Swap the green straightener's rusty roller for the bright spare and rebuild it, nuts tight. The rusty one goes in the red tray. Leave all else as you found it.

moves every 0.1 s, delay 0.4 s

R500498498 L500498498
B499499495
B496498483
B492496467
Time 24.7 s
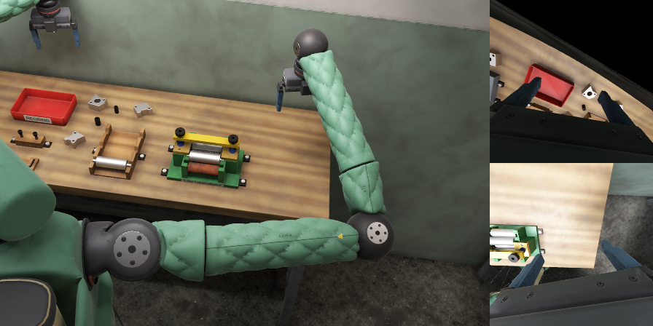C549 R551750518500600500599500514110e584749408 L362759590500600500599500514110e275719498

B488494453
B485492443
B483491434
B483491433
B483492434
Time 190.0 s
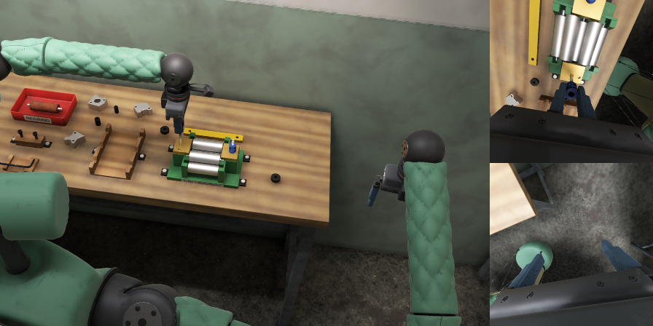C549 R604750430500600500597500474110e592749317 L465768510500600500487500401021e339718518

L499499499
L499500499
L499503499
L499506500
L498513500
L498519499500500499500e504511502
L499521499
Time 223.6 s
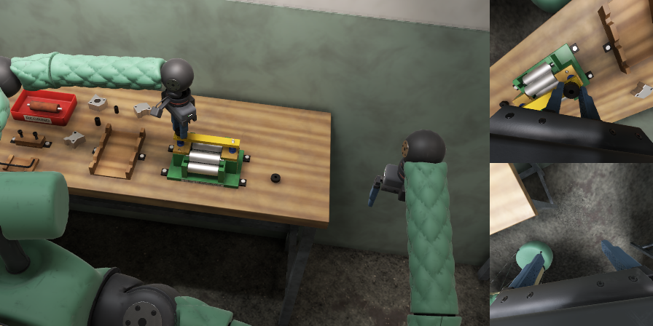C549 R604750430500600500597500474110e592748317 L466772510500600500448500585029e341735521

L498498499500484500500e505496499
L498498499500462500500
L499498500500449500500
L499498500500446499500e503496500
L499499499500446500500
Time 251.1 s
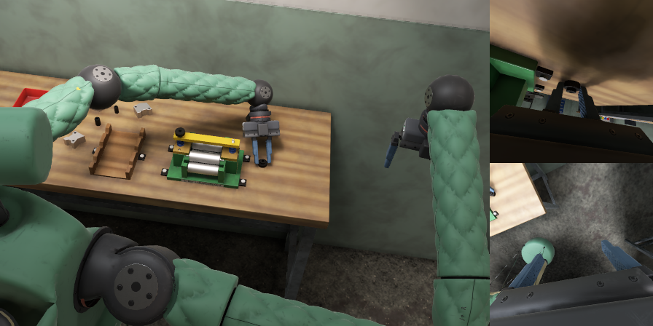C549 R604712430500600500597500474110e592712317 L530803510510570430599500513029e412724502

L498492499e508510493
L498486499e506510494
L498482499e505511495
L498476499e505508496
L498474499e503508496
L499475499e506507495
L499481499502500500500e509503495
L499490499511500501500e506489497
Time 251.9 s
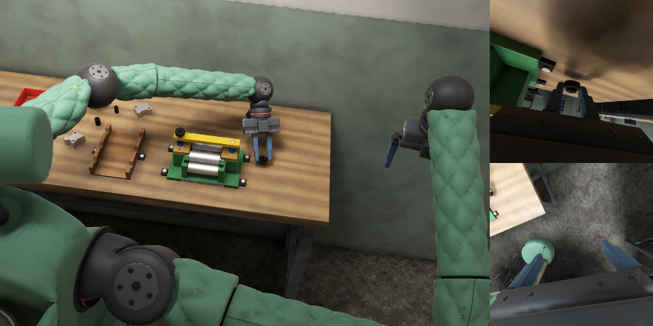C549 R604712430500600500597500474110e592711317 L530798510510571430599500513029e409724504

L499497499520500501500e505473499
L498501499525500502500
L498501499526500502500
L498500499527500502500
L499499500526500502500e515465489
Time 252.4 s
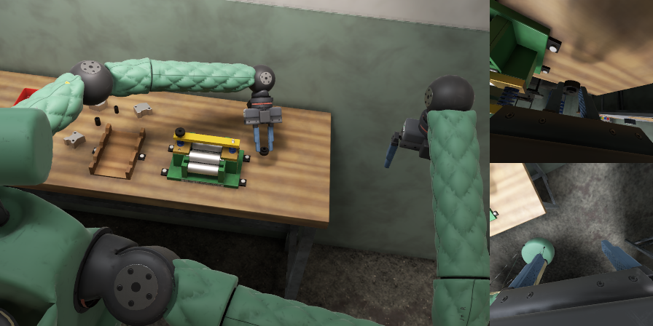C549 R604712430500600500597500474110e592712317 L530789510509575435599500513029e406722506

L499499500526500502500
L499498500526500502500e522464481
L498497500526500502500
L498497500527500502500e523483481
L498497499527500502500e520500486
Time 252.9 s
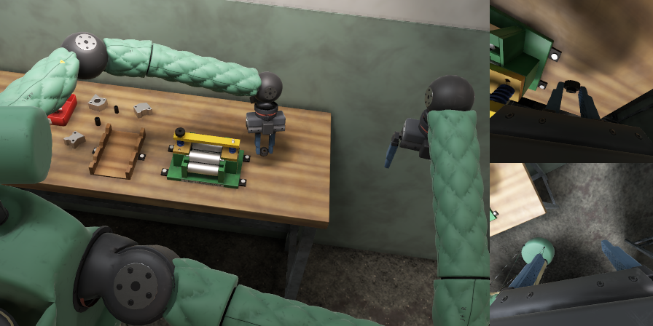C549 R604712430500600500597500474110e592711317 L530790510503597477599500513029e406699506

L498496499526500502500e519508488
L499495500526500502500e521512487
L499495499526500502500e521516487
L499494498526500502500e522520487
L499494498525500501500e521523488
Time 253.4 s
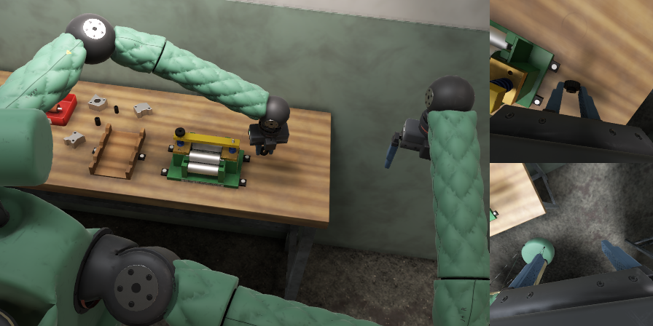C549 R604712430500600500597500474110e592712317 L529790510496597525599500513029e415683499

L499496499515500501500e515518491
hold
L498498500
L498498499
L498499499
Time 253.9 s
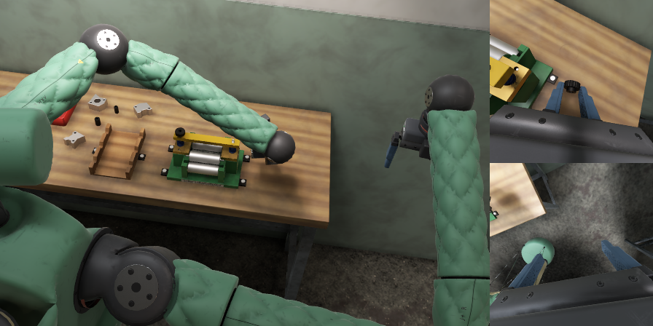C549 R604713430500600500597500474110e592712317 L530788510491574567599500513029e423688494

L499506499e505522500
L499513499e502536504
L498518499e502543504
Re502498503 L498521500e501544503
L499520500e503535499
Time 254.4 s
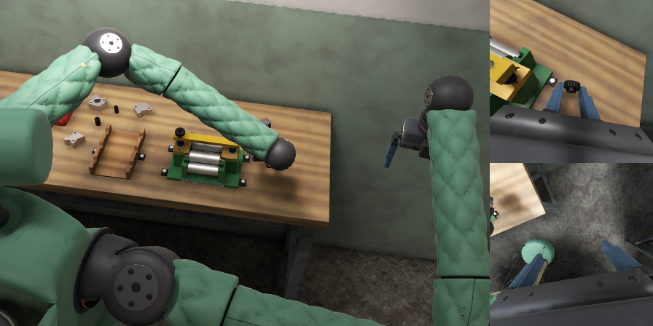C549 R604712430500600500597500474110e592712317 L529788510491571570599500513029e424689494

Re500500503 L499517499e504532498
L499511498e502528498
L498507499e502525498
L498504500
L498502500501500500517
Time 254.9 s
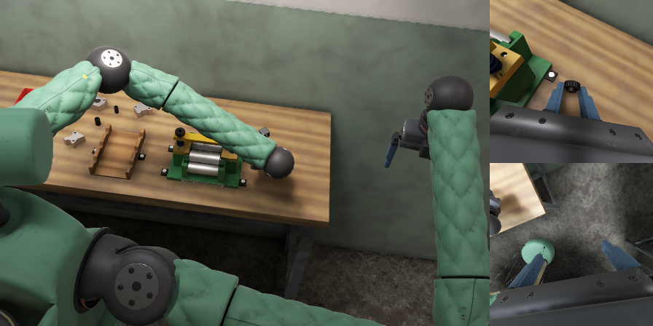C549 R604713430500600500597500474110e592711317 L529798510490571570599500513029e421706497

L499499500
hold
hold
hold
hold
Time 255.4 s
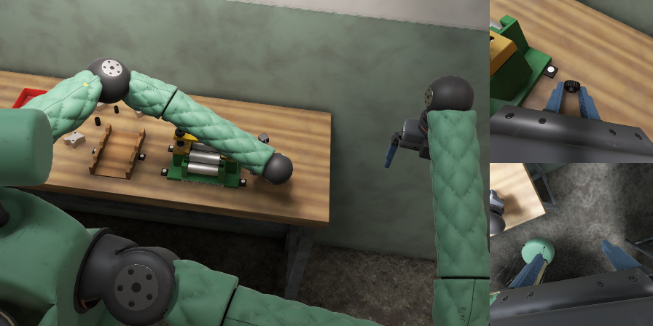C549 R604712430500600500597500474110e592712317 L529803510491571570599500513029e420714498

L499492499
L499485499499500499500
L498480499497500499500
L498479499494499499500
L498482500487499498500e492502506
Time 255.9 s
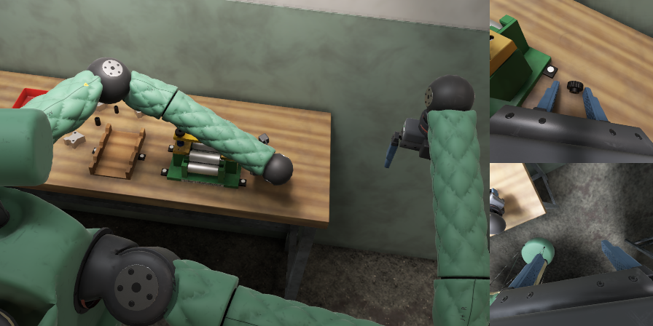C549 R604712430500600500597500474110e592712317 L530803510490571570599500513046e420714498

L499486501480499498500e487509509
L498488502476498497500e485515510
L498489501474498497500e485519509
L499487503474498497500e486519507
L499490503475498497500
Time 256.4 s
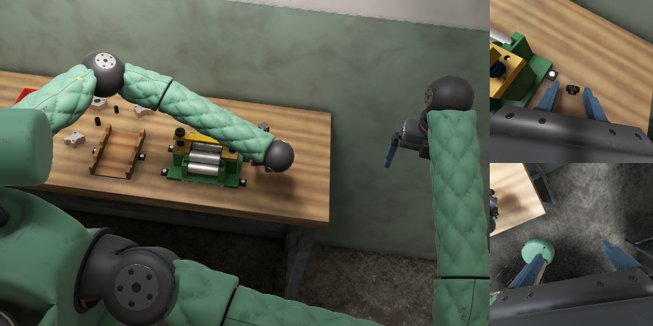C549 R604712430500600500597500474110e592711317 L530794510492578562599499514046e416710501

L499496500476499497500
L499502498479499498500
L499503497487499499500
L499502498
L498501498499500500500
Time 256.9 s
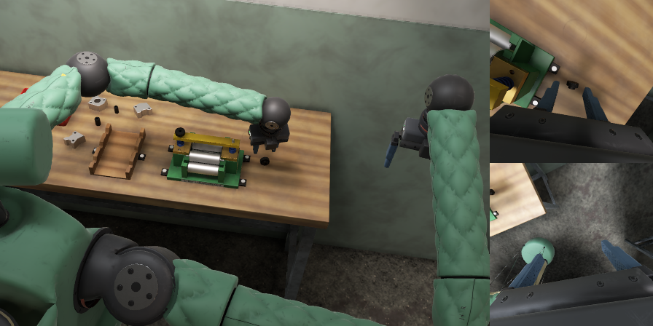C549 R604712430500600500597500474110e592712317 L529788512497598521598499518046e405718507

hold
hold
L499499500
hold
hold
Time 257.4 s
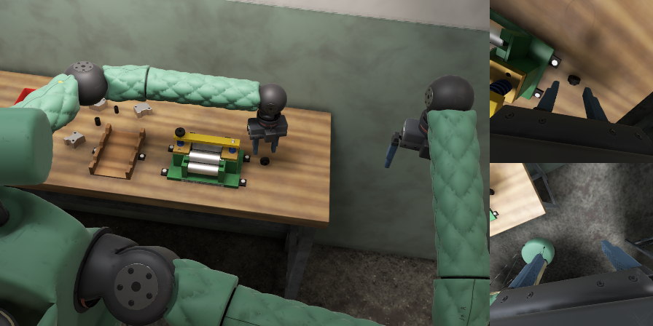C549 R604713430500600500597500474110e592712317 L529790511500600500598500519046e402726507

L499498499489501499500
L500497498479501498500e505521493
L500497499475501497500
L501496499474502497500
L501497499474502497500
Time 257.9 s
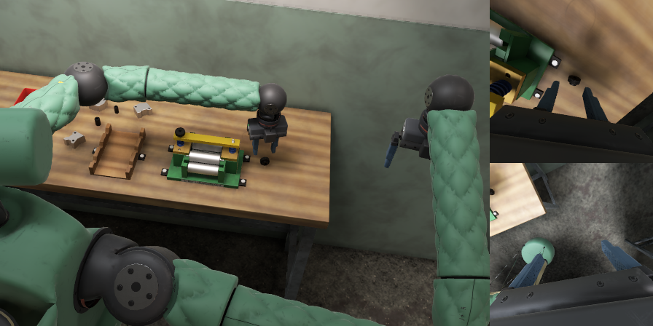C549 R604712430500600500597500474110e592712317 L530790511500600498598500519046e402726507

L501496499473502497500
L501495498474502497500
L500495498476502497500
L499496499485501498500
L498497499495500499500
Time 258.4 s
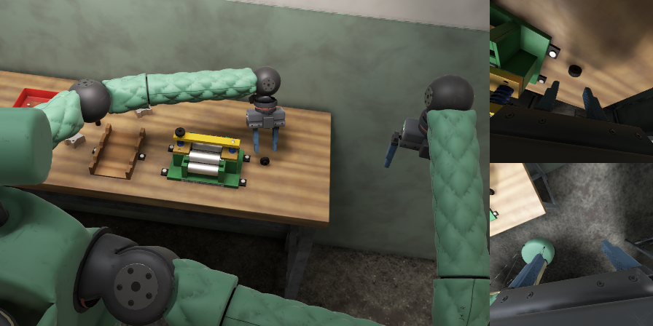C549 R604712430500600500597500474110e592712317 L530790511507588453599501516046e403738504

hold
hold
L499498499e513493493
Le512484497
L499498499e511476500
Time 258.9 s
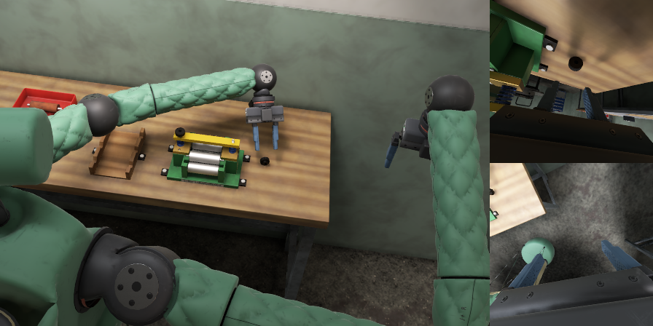C549 R604713430500600500597500474110e592712317 L531788511510570430599500514046e408746499

Le511473500
Le513474498
Le515473497
Le515476495
Le516476493
